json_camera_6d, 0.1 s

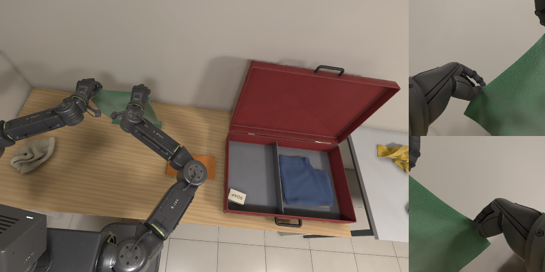R -276 -182 923, -6 -18 98, 11 -98 -17, 0, tips 14 41 100, 13 53 105, 3 51 105, -10 45 102, -23 47 92. L -455 -203 910, -4 -17 98, -14 98 17, 0, tips 14 -42 101, 25 -46 105, 2 -48 106, -11 -41 102, -23 -43 92. Base. Camera 1965, 12 -44 -89
{"right": {"position": [-0.276, -0.182, 0.923], "rotation": [-0.992, -0.098, -0.083, 0.111, -0.979, -0.169], "gripper": 0.000, "thumb": [0.014, 0.041, 0.100], "index": [0.013, 0.053, 0.105], "middle": [0.003, 0.051, 0.105], "ring": [-0.010, 0.045, 0.102], "little": [-0.023, 0.047, 0.092]}, "left": {"position": [-0.455, -0.203, 0.910], "rotation": [0.990, 0.126, 0.065, -0.135, 0.977, 0.166], "gripper": 0.000, "thumb": [0.014, -0.042, 0.101], "index": [0.025, -0.046, 0.105], "middle": [0.002, -0.048, 0.106], "ring": [-0.011, -0.041, 0.102], "little": [-0.023, -0.043, 0.092]}, "base": [0.000, 0.000, 0.000]}

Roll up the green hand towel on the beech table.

{"right": {"position": [-0.281, -0.141, 0.937], "rotation": [-0.992, -0.098, -0.082, 0.107, -0.987, -0.117], "gripper": 0.000, "thumb": [0.016, 0.058, 0.090], "index": [0.016, 0.033, 0.098], "middle": [0.004, 0.042, 0.101], "ring": [-0.010, 0.044, 0.102], "little": [-0.023, 0.047, 0.092]}, "left": {"position": [-0.461, -0.161, 0.924], "rotation": [0.989, 0.128, 0.068, -0.135, 0.984, 0.119], "gripper": 0.000, "thumb": [0.017, -0.063, 0.088], "index": [0.017, -0.031, 0.098], "middle": [0.004, -0.037, 0.101], "ring": [-0.011, -0.041, 0.102], "little": [-0.023, -0.043, 0.092]}, "base": [0.000, 0.000, 0.000]}
